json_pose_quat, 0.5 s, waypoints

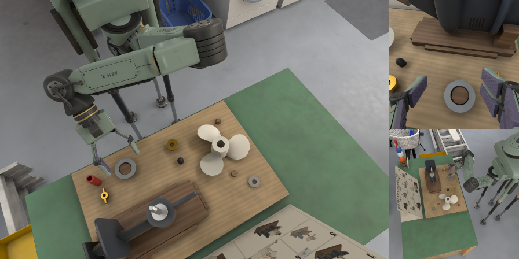R 583 -196 109, 70 8 -71, 11 -99 0, 84. Base. Camera 863 -102 736, -37 20 -91, 51 86 -2
{"arm": {"position": [0.583, -0.196, 0.109], "rotation": [0.022, -0.923, -0.052, -0.381], "gripper": 0.084}, "base": [0.000, 0.000, 0.000]}

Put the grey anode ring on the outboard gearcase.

{"arm": {"position": [0.579, -0.209, 0.047], "rotation": [0.024, -0.922, -0.051, -0.383]}}
